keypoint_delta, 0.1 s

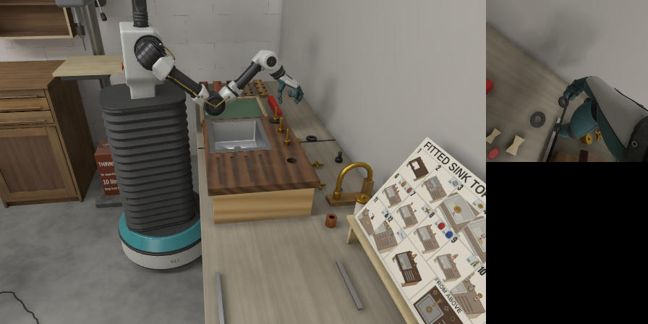R 216 610 1496, 0 100 0, 99 0 13, 58, tips 15 10 124, 24 83 125, 6 83 125, -10 40 66, -21 39 59. Base. Camera 786, 0 54 84, 100 -1 0

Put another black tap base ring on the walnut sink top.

R500563500495501500504501502t500500500i500500500m500500500r500500500l500500500 B500500500
